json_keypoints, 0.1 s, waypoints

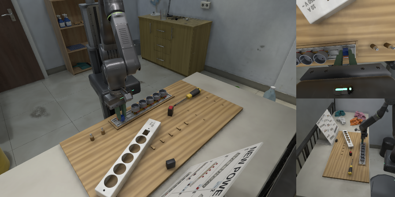R 445 -121 59, 0 0 -100, 17 -99 -1, 17. Base. Camera 1012 -306 556, -71 41 -58, 52 86 -3
{"arm": {"points": [445.2, -121.7, 178.6, 441.7, -103.0, 58.7, 448.0, -139.2, 58.5]}, "base": [0.0, 0.0, 0.000]}

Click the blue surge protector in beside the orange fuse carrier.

{"arm": {"points": [444.2, -121.8, 174.1, 442.1, -111.3, 54.1, 445.5, -131.0, 54.0]}, "base": [0.1, 0.2, 0.000]}
